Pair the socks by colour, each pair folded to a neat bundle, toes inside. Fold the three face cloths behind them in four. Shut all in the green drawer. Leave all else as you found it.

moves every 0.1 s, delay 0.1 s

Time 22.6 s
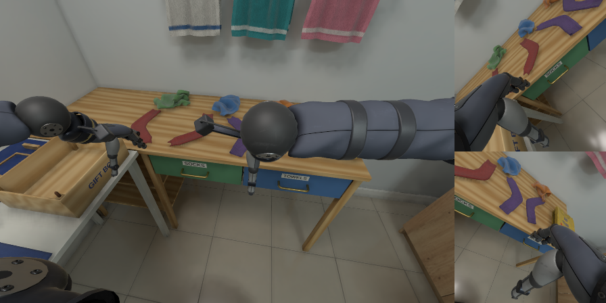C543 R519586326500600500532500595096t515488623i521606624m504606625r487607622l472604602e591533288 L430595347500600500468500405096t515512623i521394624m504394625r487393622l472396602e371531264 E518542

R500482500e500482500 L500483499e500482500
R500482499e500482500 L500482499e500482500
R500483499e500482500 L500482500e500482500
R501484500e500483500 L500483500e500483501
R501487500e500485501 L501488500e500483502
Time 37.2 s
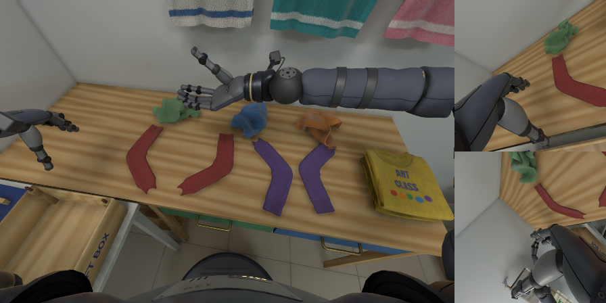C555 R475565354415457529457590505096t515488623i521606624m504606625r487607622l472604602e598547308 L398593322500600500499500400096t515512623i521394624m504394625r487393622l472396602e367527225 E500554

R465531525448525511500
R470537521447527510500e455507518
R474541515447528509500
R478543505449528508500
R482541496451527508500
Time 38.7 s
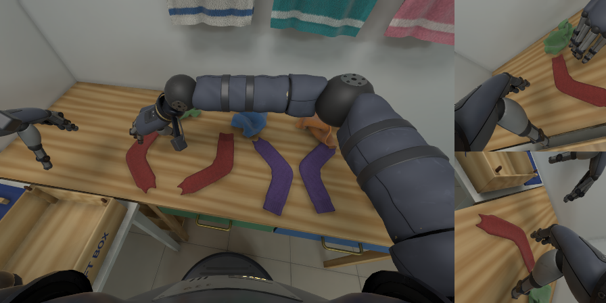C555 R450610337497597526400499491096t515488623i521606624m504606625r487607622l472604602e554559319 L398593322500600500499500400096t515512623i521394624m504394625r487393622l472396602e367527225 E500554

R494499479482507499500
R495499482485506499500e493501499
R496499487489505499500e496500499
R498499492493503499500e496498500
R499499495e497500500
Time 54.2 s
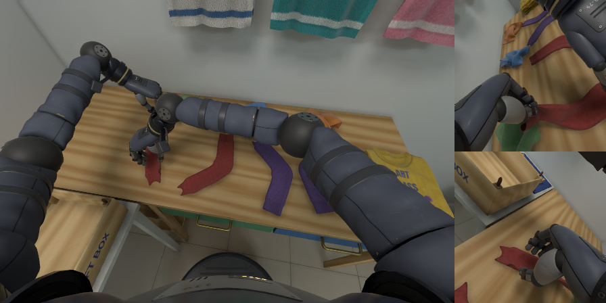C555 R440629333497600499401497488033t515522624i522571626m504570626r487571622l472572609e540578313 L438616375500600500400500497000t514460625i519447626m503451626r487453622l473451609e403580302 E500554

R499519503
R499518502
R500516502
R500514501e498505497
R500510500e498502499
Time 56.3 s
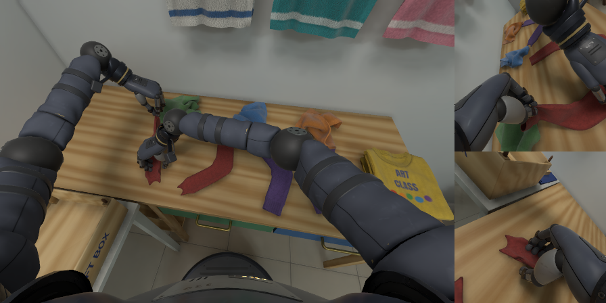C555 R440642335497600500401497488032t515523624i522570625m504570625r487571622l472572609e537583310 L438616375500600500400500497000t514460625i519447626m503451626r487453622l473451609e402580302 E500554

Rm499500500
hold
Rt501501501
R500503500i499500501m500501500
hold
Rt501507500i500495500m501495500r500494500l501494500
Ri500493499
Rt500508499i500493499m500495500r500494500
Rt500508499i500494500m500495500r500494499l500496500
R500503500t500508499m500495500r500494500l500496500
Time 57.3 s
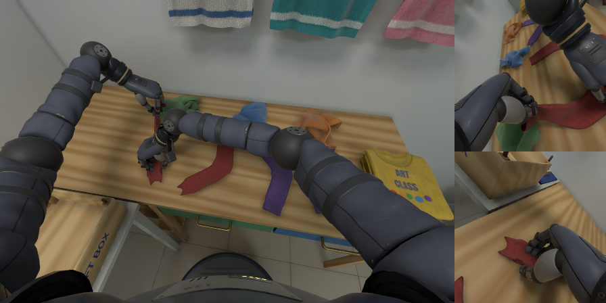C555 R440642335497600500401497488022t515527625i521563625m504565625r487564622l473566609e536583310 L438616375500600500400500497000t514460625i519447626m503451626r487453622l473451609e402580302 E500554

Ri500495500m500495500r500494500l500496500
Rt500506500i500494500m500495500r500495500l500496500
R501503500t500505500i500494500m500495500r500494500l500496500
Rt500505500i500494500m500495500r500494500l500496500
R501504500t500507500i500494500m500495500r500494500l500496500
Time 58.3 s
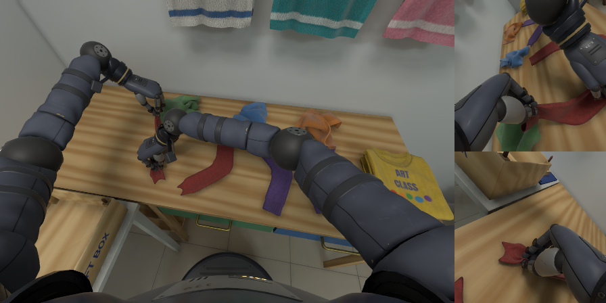C555 R440642335497600500401497488000t514537626i522551626m504550626r487547622l472553609e536583310 L438616375500600500400500497000t514460625i519447626m503451626r487453622l473451609e402580302 E500554

Rt503526490i498487495m501494496
Rt504536483i497481492m501492495
Rm501491495
hold
Rt504535484
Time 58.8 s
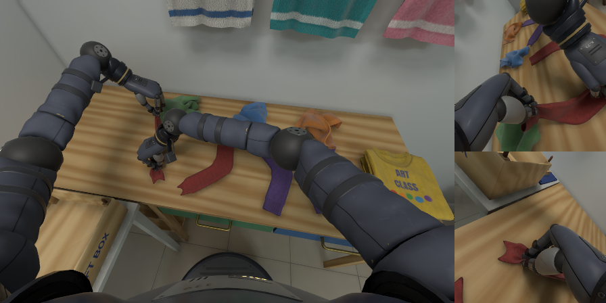C555 R440642335497600500401497488000t515539626i523549625m505550626r487547622l472549609e537583310 L438616375500600500400500497000t514460625i519447626m503451626r487453622l473451609e402580302 E500554

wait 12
R501498499
R501493498 L500499501
R500483497500501499500 L501499501500501500500
R500475496 L503498501
R500469495500502499500 L503498501
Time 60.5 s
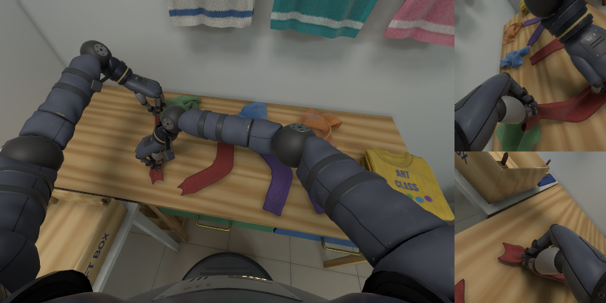C555 R440635333498600500401498488000t515540626i523549625m505550626r487547622l472549609e538580312 L439616376500600500400500498000t514460625i519447626m503451626r487453622l473451609e403580303 E500554

R501468494500502499500 L503498501
R501468495500502499500e505478508 L504498502500501500500
R501470495500502499500e503479507 L504498502
R502475496500503499500 L504498502500501500500
R504482496499503499500 L505498502500501500500
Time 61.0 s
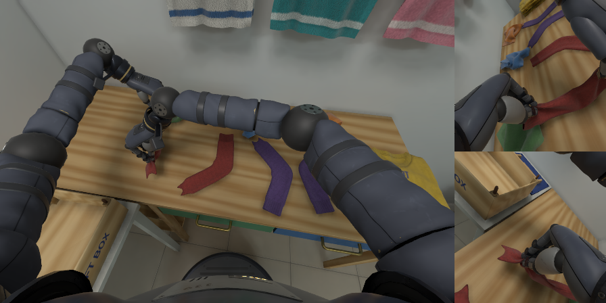C555 R440620331499600500400499493000t515540626i523549625m505550626r487547622l472549609e541570315 L441615376500600500400500499000t514460625i519447626m503451626r487453622l473451609e405579304 E500554

R507488497499504499500 L510497501500502500500
R511492496500505500500 L516498500500503500500
R517494494500506500500 L524498498500505500500
R523495493500507500500 L531498496500507500500
R527496492500508500500 L538497494500508500500
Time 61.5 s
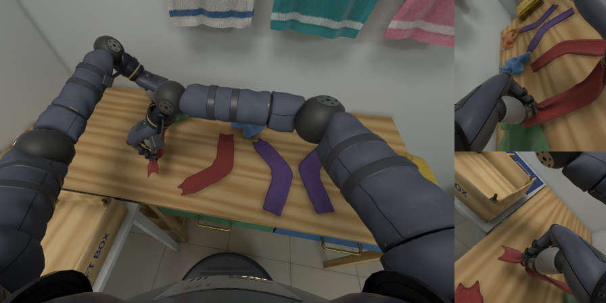C555 R448615328500600500400500503000t515540626i523549625m505550626r487547622l472549609e550568317 L451614376500600500400500507000t514460625i519447626m503452626r487453622l473451609e410579307 E500554

R529497491500509500500 L542498492500509500500e516501507
R530497490500509500500 L544498491500509500500e517500508
R530497490500509500500 L543498491500508500500
R528498491499509500500 L540498491500508500500
R526499491499508500500e526497497 L537499490500507500500
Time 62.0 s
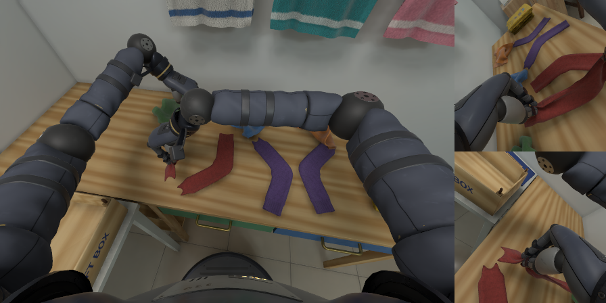C555 R463613323499600500402499520000t514540626i523549625m505550626r487547622l472549609e567566317 L473612371500600500403500522000t514460625i519447626m503452626r487453622l473451609e419580311 E500554

R523500492500508499500e523497497 L534500490500506499500
R521500492500507499500e519497497 L532501489500505499500
R521501492500507500500 L532501488500505500500
R522500492500508500500 L533500488500505500500
R522501491500508500500 L534500487500505500500
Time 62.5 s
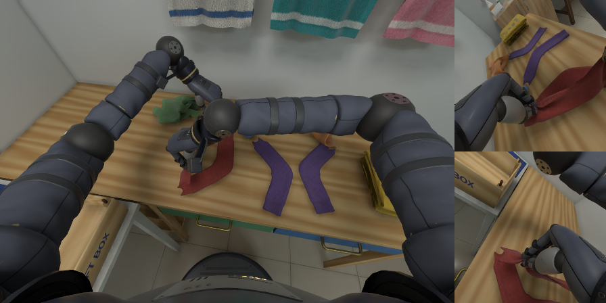C555 R475614319499600500406499533000t514540625i523549625m505550626r487547622l472549609e579566315 L491613365500600500405500532000t514460625i519447626m503452626r487453622l473451609e428582312 E500554

R521501491499507500500 L534501487500505500500
R520501491499507499500 L532501487500505500500
R519501492500507499500 L530501488500504500500
R517501492500506500500 L528501489500504499500
R516501492500505500500 L526501490500503499500
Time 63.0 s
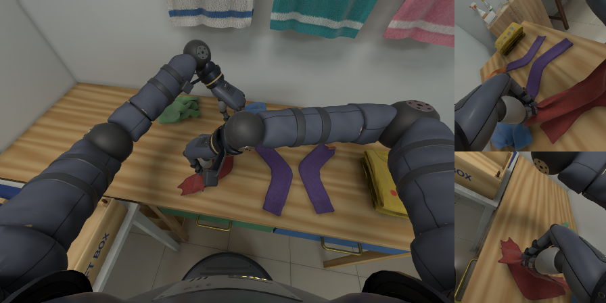C555 R485614314499600500411500545000t514540625i523549625m505550626r487547622l472549609e588568311 L507613359500600500408500540000t514460625i519447626m503452626r487453622l473451609e438583314 E500554

R513501493500505499500 L522501491500503500500
R511501495500504499500 L518501493
R507501496500503500500 L512501495500502500500
R505501498500502500500 L507500497
L504500498
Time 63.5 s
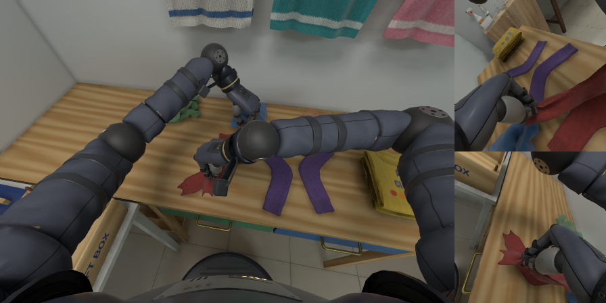C555 R491615312500600500414500551000t514540625i523549625m505550626r487547622l472549609e592569309 L516614355500600499410500544000t514459625i519447626m503452626r487453622l473451609e444583314 E500554

hold
L500500500
hold
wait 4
R500500500499500499500 L499500500500500499500
R500500500499500498500 L499500500500500498500
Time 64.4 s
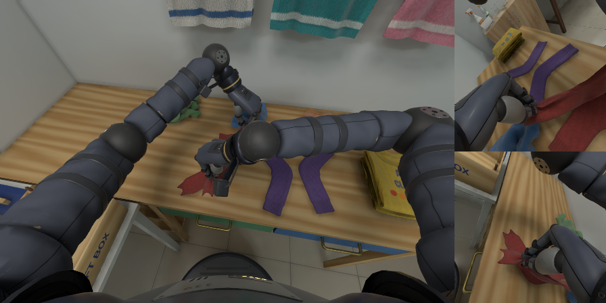C555 R491615312500600500414500551000t514540625i523549625m505550626r487547622l472549609e592568309 L516614355500600500410500544000t514459625i519447626m503452626r487453622l473451609e444583314 E500554

R499500501498500496500 L499501500499500496500
R498501501496500493500 L498501499499499494500
R498501502495500491500 L497502499498499492500
R498501502494500490500e482488509 L497502500497499490500
R498502502493500488500 L497503500497499489500
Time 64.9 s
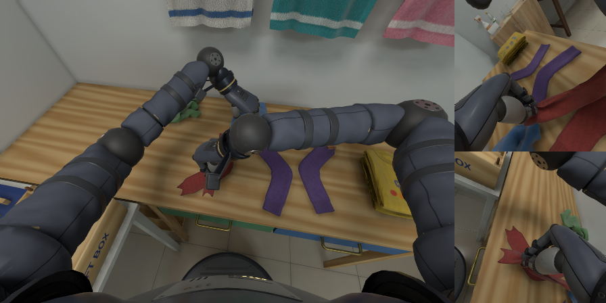C555 R491615312511599493415513550000t514540625i523549625m505550626r487547622l472549609e586564313 L516614355511599497410511543000t514459625i519447626m503452626r487453622l473451609e441587312 E500554

R498502503493500487500 L497502499497499488500
R497503502492500486500 L496503499497499487500
R497503503492500485500 L496503499497499486500e490513492
R498503503492500485500 L496503499497499486500
R498502503492500485500 L496504499497498486500
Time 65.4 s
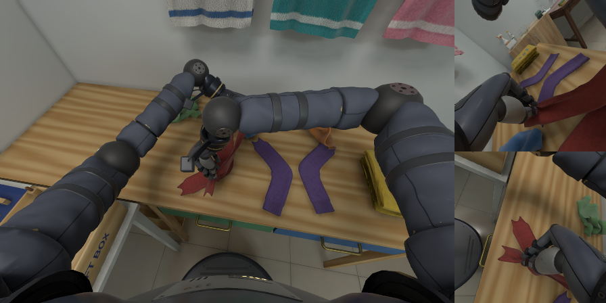C555 R490616313535591479421541546000t514541625i523549625m505551626r487547622l472549609e572560317 L515616354534594492415534540000t514459625i519447626m503452626r487453622l473451609e436594308 E500554

R498503502491500485500 L497504499497498486500
R497503502491500485500 L497504499497499486500
R497503503492500486500 L497503500497499487500
R498503502493500487500 L497504499497499488500
R499503502494500488500 L498503499497499488500
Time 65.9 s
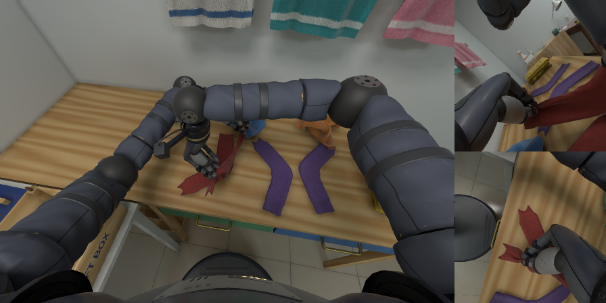C555 R490617314558574466436567538000t514541625i523550625m505551626r487547622l472549609e557559319 L514617354556582488425556535000t514459625i519447626m503452626r487453622l473451609e435602302 E500554

R499503501494500489500 L498503499497499489500
R499503501495500491500 L498502499498499492500
R499502501496500493500 L498502500499500493500
R499501501497500495500e488498499 L499502500499500495500
R500501500498500496500 L500501499499500497500
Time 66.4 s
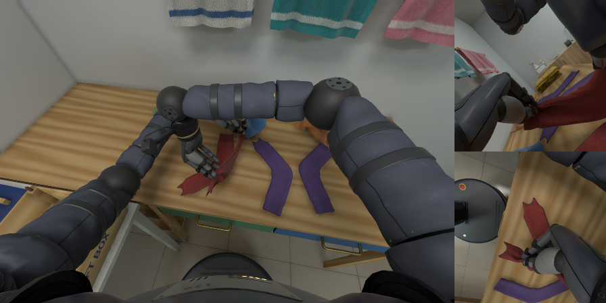C555 R490618314569560459449580530000t514541625i523550625m505551626r487547622l472549609e548559318 L513618354569571486435569532000t514459625i519447626m503452626r487453622l473451609e436605300 E500554

hold
R500500500
hold
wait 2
L500500500
R500501500 L500502500
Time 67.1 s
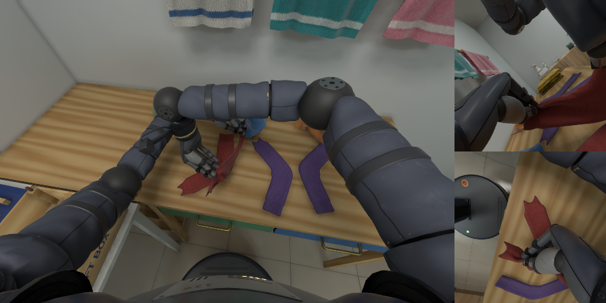C555 R490618315570558458451582530000t514541625i523550625m505551626r487547622l472549609e547559318 L513618354570570486436570531000t514459625i519447626m503452626r487453622l473451609e436605300 E500554

R500504501 L500504501
R499507502 L500507502
R498509502500500501500 L499508503500499501500
R497508502e500513498 L498508503
R496506503501500501500e498513498 L496507503501499501500
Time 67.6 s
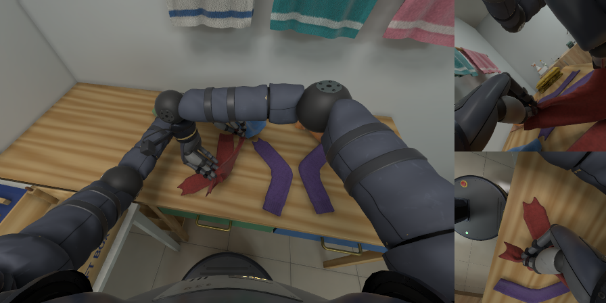C555 R489622316570558458450581530000t514541625i523550625m505551626r487547622l472549609e546562317 L513622355570570486435570530000t514459625i519447626m503452626r487453622l473451609e437605300 E500554

R493505504e494508498 L494505504502499501500
R491504505501499502500e494505498 L491504506502499502500
R489504504501499502500e492503498 L490504506502499502500
R489504504501500502500 L490504506502499502500
R490505505501500502500 L490505505502499502500
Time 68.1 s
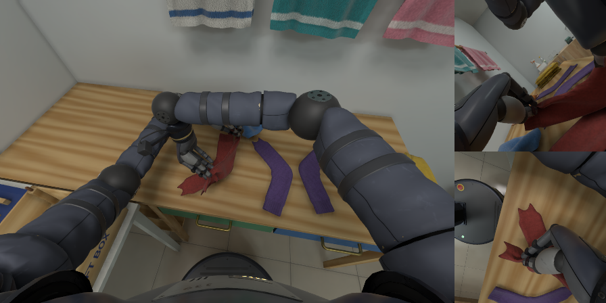C555 R485624318568561459448579531000t514541625i523550625m505551626r487547622l472549609e542565317 L508624358568573490433567532000t514459625i519447626m503452626r487453622l473451609e435604301 E500554

R490506505502500502500 L490505506502499502500
R489507505 L490507506502499502500
R489507505501500502500 L490507506502498502500
R489507505501500502500 L490507506502498503500
R490508505501500502500 L490508506
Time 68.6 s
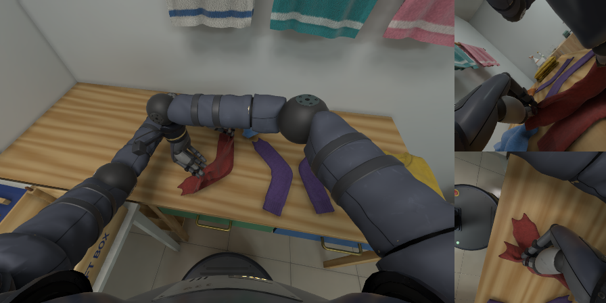C555 R479628321566564461445577532000t514541625i523550625m505551626r487547622l472549609e537567315 L503628361565576494429563532000t514459625i519447626m503452626r487453622l473451609e433603301 E500554

R490509504501500502500 L491508506501499502500
R491509504502500502500 L492509505502499502500
R492509504e492508496 L492510505502499502500
R492510504501500501500e492513494 L492511504501499502500
R492511504501500502500 L493510504501499502500
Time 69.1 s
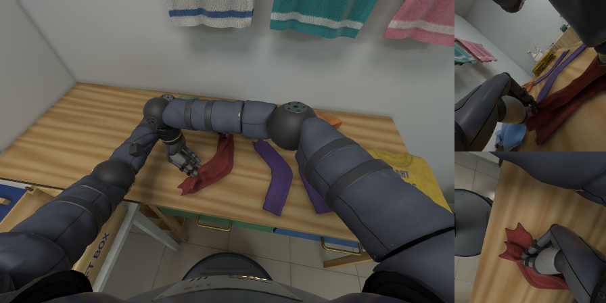C555 R474633323564566462443575534000t514541625i523550625m505551626r487547622l472549609e533571313 L498633364563578497427560532000t514459625i519447626m503452626r487453622l473451609e433601302 E500554

R493510503 L494510504
R495509502 L495509503501499501500
R496508502501500501500 L496508503
R497507502 L497507502501500501500
R497507501 L498506502501500501500
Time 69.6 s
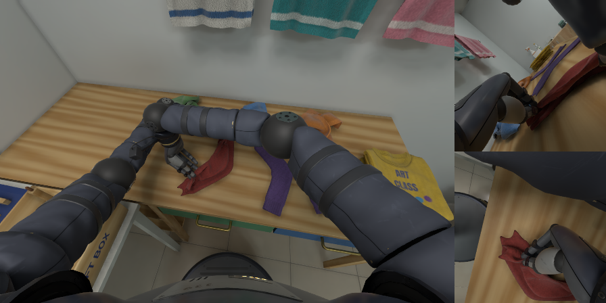C555 R471638325563568463441573535000t514541625i523550625m505551626r487547622l472549609e530574311 L496638366561579499425558533000t514459625i519447626m503452626r487453622l473451609e434600303 E500554

R498506501 L498506501
R498504500 L499504501
R499502501 L499502500
L500501500
R500500500
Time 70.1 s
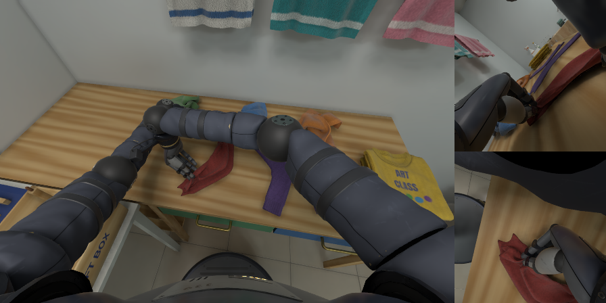C555 R470640325563568463441573535000t514541625i523550625m505551626r487547622l472549609e528575310 L495640366561579499425558533000t514459625i519447626m503452626r487453622l473451609e434600304 E500554

hold
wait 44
R501500499 L501500499
R502500498 L502500499501500500500
R504499497 L504500498
R505499497 L505499497
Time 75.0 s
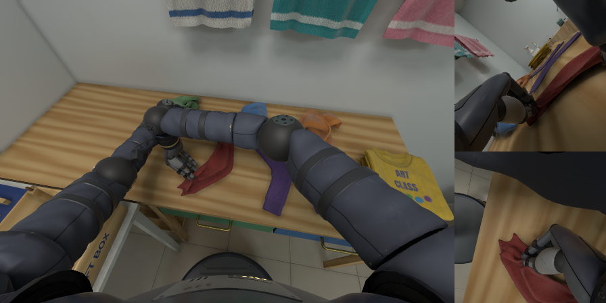C555 R471640325563568463441573535000t514541625i523550625m505551626r487547622l472549609e530575311 L496640366561579500425557533000t514459625i519447626m503452626r487453622l473451609e434600303 E500554

R504499498 L504499497
R503499498 L503499498
hold
hold
hold
Rt504529486i496485493m500492495r500502500l500502501 Lt504472487i501517493m502507496r500498500l499498501
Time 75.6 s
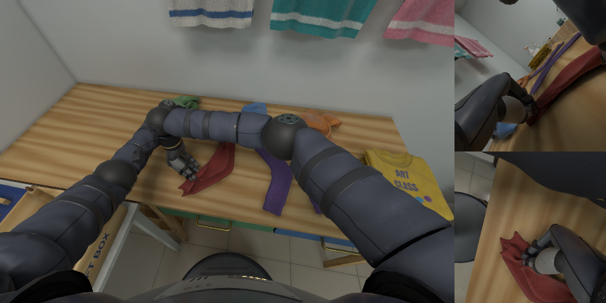C555 R472640324563568463441573535000t514541625i523550625m505551626r487547622l472549609e531575311 L497640365561579500425557533000t514459625i519447626m503452626r487453622l473451609e434602302 E500554

Rt502512494i498498498m499502498r499510501l498508501 Lt503488494i502503498m501496498r499490501l498493501
Rt501492499i498511500m499510500r500514500l499516501 Lt500508499i499491499m500488500r500486500l499483501
Rt500484500i497517500m500514500r500514500l500519500 Lt499516500i496484501m501487500r500486500l500482500
Rt501482501i498516500m500514500r501508499l502512499 Lt500519501i498485499m501487499r501491499
Rt500490500i499509500m500509500r500508499 Lt500511500i499492499m501491499r500492500l501494499
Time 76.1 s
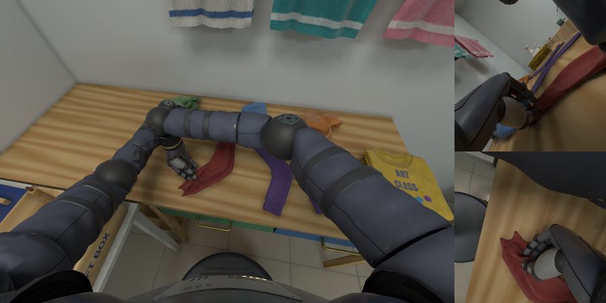C555 R472639324563568463441573535019t515528625i521565625m504561624r487563622l472569610e531575311 L497640365561579500425557533020t515470624i521434626m504437625r487437622l472432610e434602302 E500554

Rt500498500m500510501 Lt500505500i500499499m500495500r500495500
Rm500509502l500501500 Lt500503501i500501500
R499501501m500510502 L499500501
Rm500511503 Lt500503501
R499500501m499511503 L499499501
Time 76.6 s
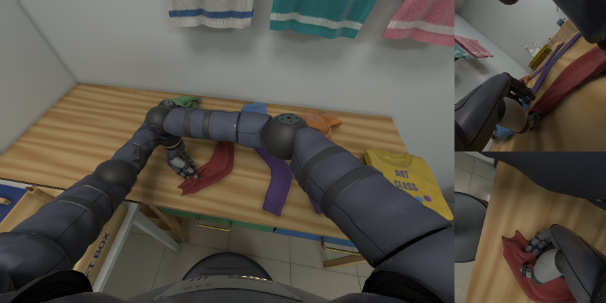C555 R472639324563568463441573535024t515526625i521567625m504564624r487568621l472570609e531574312 L497639365561579500425557533026t515473624i521433625m504432625r487432622l472430609e434602303 E500554

R499499501i500502500m499511503 L499499501t501503501
R499499501499501500500i500501500 L499498501
R499499501i500499500m500509502 L499498501499500500500
R498499502500500501500 L498497502
R496498503 L497497502500500501500t500501500
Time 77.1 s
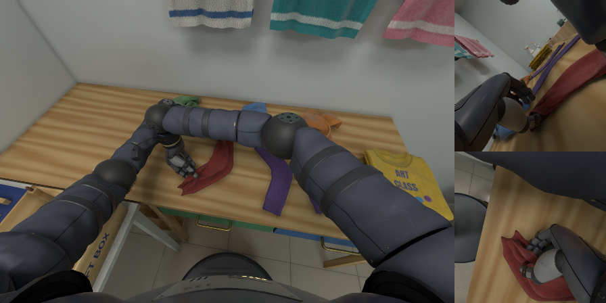C555 R471638324562569462441573535028t515526625i521567625m504571626r487568621l472570609e531574312 L496638366561580499425557533028t516475625i521433625m504432625r487432622l472430609e434601303 E500554

R494497504501500502500m500504501 L496497503501500501500t499500500
R492497505502500503500m500501501 L494497504501500502500t500499499
R492496505502500504500m500496500 L492495504501500502500t500498499
R493494504502500504500m500494499 L491495504501500503500
R496493502503500505500m500494498 L491493503501500504500
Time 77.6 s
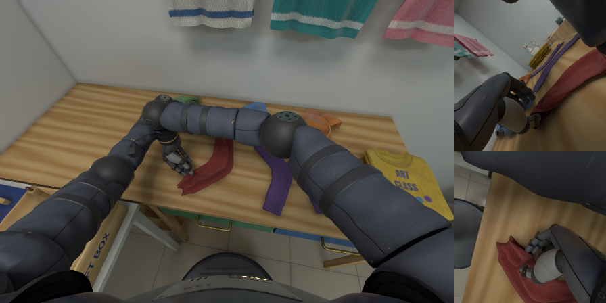C555 R468636327558573464437568537028t515526625i521567625m504571627r487568621l472570609e530573311 L493636368558582501423554534027t515474624i521433625m504432625r487432622l472430609e432599304 E500554

R499491500505501507500 L490490502501499505500
R502487498506502509500 L488487502501498507500
R504482497507503510500 L486483501500497509500e479495498
R504480496507504511500e531491509 L485479500499496511500
R504479495508504512500 L483478499499495512500
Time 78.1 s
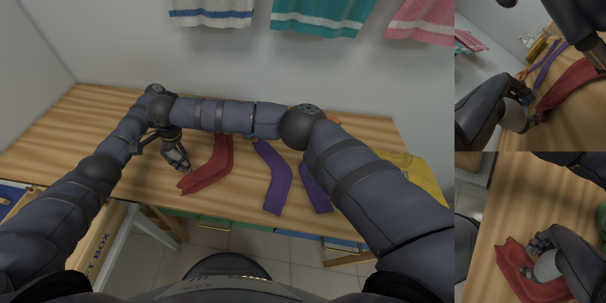C555 R468629326544585472429552547026t515526625i521567625m504567625r487568621l472570609e543570316 L485629369545589504414542530026t515474624i521433625m504432625r487432622l472430609e423597303 E500554

R504478494509504513500 L483478499499495512500
R505478494508504513500 L484478499499495512500
R505479495507504512500 L486479499499495512500
R504482496507504511500 L487481499499495511500
R502485496506503508500 L490485499499496508500
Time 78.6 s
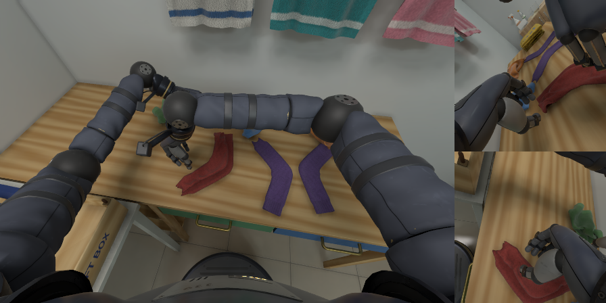C555 R469618324522596484424527559026t515526625i521567625m504567625r487568621l472570609e558568317 L476618368524597506405522521026t515474624i521433625m504432625r487432622l472430609e414591303 E500554

R501490497504502506500 L493490499499497505500
R501495499 L496495499499499503500
R501498500500501501500 L498497500
L500499500
R500500500500500500500
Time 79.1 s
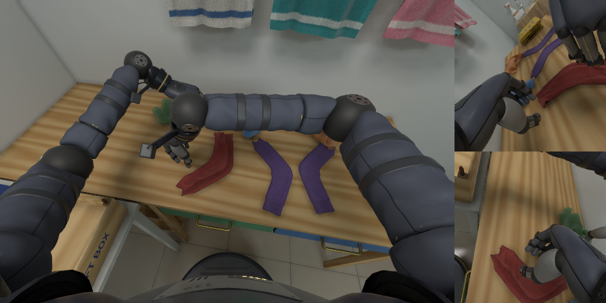C555 R469615323516598487424521561026t515526625i521567625m504567625r487568621l472570609e561568317 L474615368519598505403517519026t515474624i521433625m504432625r487432622l472430609e413589304 E500554

hold
Rt500492500i500508500m500508500r500508500l500508500 L501500500t500509500i500491500m500491500r500491500l500491500
R502501500501501500500t500484500i500517500m500514500r500516501l500516500 L503501499500499501500t500518500i500482500m500486500r500482500l500483500
R503502500501502501500t500477500i500523500m500520501r501522501l500518499 L506502498499499502500t500524500i500476500m500480500r500482501l499477498
R505503500502503502500t500474499i500522500m500524500r501516501l501519496 L510503496499499502500t500522500i500479500m500477500r500479500l500479495
R506504500502504502500t500482499i500513500m500519500r500516499 L513503496499499503500t500515500i500487500m500481500r500484499
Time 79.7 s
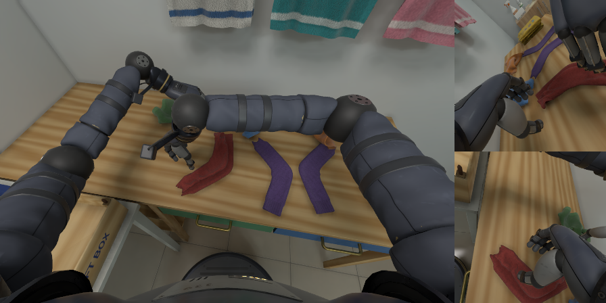C555 R470616323515598488425519563064t515507625i521588626m504585626r488588622l472588609e563569317 L476616368517598504403516518067t515494624i521411626m504414626r487413623l472408608e414590304 E500554

R507505500503505503500i500509499r500511499 L516505495499499504500t500509500i500492500r500489499
R508507500503506503500i500504500l500503499 L518506494499499504500
R509508500504507503500i500503500l499502499 L519507493499499504500
R509508500504507503500l499502499 L520507493499498504500
R509508500504507503500 L520508493499498505500
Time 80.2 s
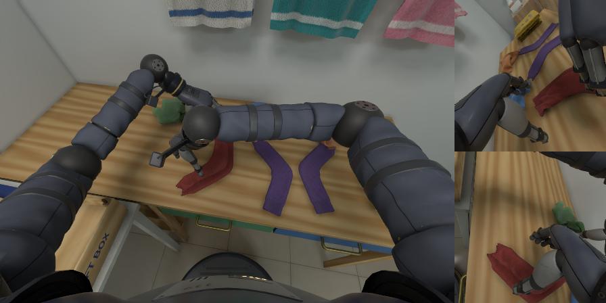C555 R474619324508599493431511572092t515493624i521600625m504600626r488601622l473598606e568572315 L484619364510599503402509515092t515507624i521400626m504399625r487399622l472400605e418591305 E500554

R509509500503507503500e510506497 L521509494498499504500
R509509500503507503500e510506497 L520509494498499504500
R508510501503507503500e509508496 L518510494499498504500
R507510500503506503500 L515510495500499503500
R506510500503505502500 L512510495499499502500
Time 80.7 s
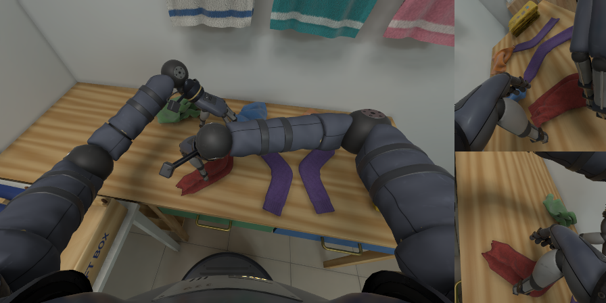C555 R478624324502600498441503580092t515493624i521600625m504600626r488601622l473597606e573576313 L494624361502600501401502512092t515507624i521400626m504399625r487399622l472400605e424593306 E500554

R505510500502504501500 L509510496499499502500
R504511501501503501500 L507511497
R503513501500503500500 L505513498
R502515500 L503515498
R502516500500502500500 L502515499
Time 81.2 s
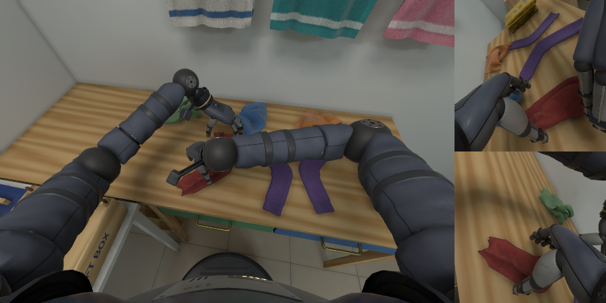C555 R480630325500600500446500584092t515493624i521600625m504600626r488601622l473597606e575581311 L498630359500600500401500511092t515507624i521400626m504399625r487399622l472400605e427595305 E500554

R502516501 L501515499
R501515500500501500500 L501515499
R501512500 L501513499
R500511500 L500511500
R500510500e499502499 L500510500
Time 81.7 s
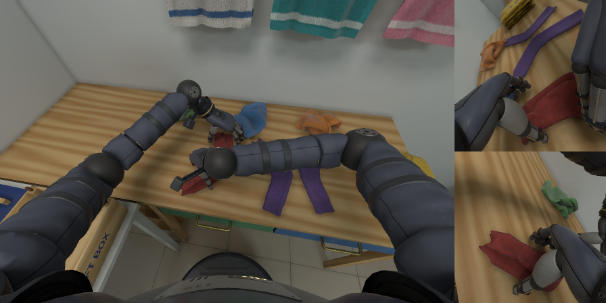C555 R481638325500600500448500585092t515493624i521600625m504600626r488601622l473597606e575585310 L499638359500600500401500511092t515507624i521400626m504399625r487399622l472400605e428598304 E500554

R500509500 L500509500
R500507500 L500507500
R500505500 L500505500
R500503500 L500503500
hold
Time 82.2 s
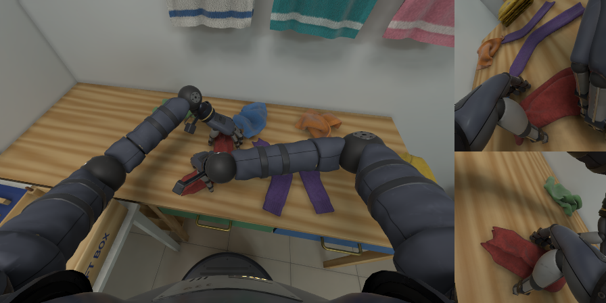C555 R481642325500600500448500585092t515493624i521600625m504600626r488601622l473597606e575586309 L499642359500600500401500511092t515507624i521400626m504399625r487399622l472400605e428599303 E500554

hold
hold
Rt500510501i500492500m500492500r500491500l500491503 Lt500492500i500508500m500508500r500507500l500507503
Rt500514501i500488500m500489500r500488500l500489503 Lt500488500i500512500m500512500r500511500l500510504
Rt500512500i500489500m500489500r500488500l500494502 Lt500489500m500512500r500511500
Rt500509500i500491500m500490500r500495500l499499499 Lt500490500i500509500m500510500r500510500l500508502
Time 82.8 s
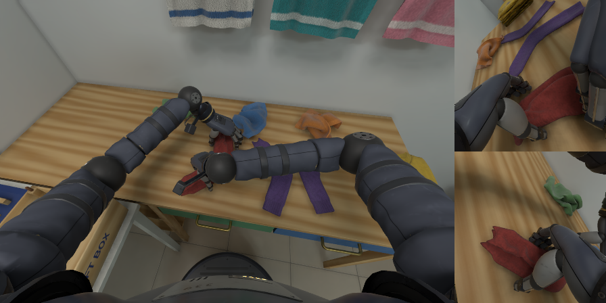C555 R481642325500600500448500585072t515504625i521590626m504591626r488591622l473585610e575586309 L499642359500600500401500511073t515497625i521410626m504409625r487408622l472408608e428599303 E500554

Ri500497500m500498500r500495500l499502499 Lt500493500i500503500m500502500l500505501
Rt500501500i500499500m500498500l499503499 Lt500498500m500503500r500502500
Rt501504500i500498500m500498500r500493500l499499498 Lt500497500i500502500r500505500l500504500
Rt501514498i500492499m500494499 Lt500487499i500508500m500506499l500504500
Rt500502500i500499500m500499500r500497500l499500498 Lt500499500i500500499m500501500r500503500l500502500
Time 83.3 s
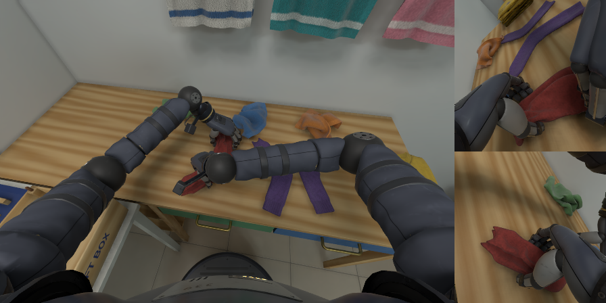C555 R481642325500600500448500585058t515512625i521584626m504585626r488582622l473582610e575586309 L499642359500600500401500511059t515489625i521415626m504416626r487417622l473416609e428599303 E500554

Rt500496500i500501500m501500500r500503500l500504499 Lt500503500i500499500r500498500l500497500
Rm500501500l500503500 Li500498500
Rt500496500l500502500
hold
hold
R500499500t500496500i500504500m500504500r500504500l500504500 L500499499t500504500i500496500m500496500r500496500l500496500
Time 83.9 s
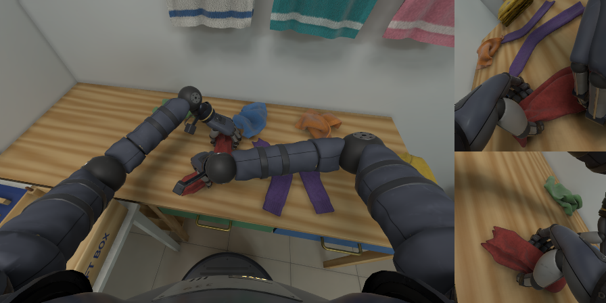C555 R481642325500600500448500585058t515510625i521583625m504583625r488584622l472585609e575586309 L499642359500600500401500511058t515489625i521417626m504417626r487417622l473414609e428599303 E500554

R500497499500501500500t500493500i500507500m500507500r500507500l501504500 L500498499t500508500i500493500m500493500r500492500
R500495499l501503500 L500496500t500507500
R500494500 L499494500l500497499
R501489501l500503499 L499490500
R502484500 L498486499
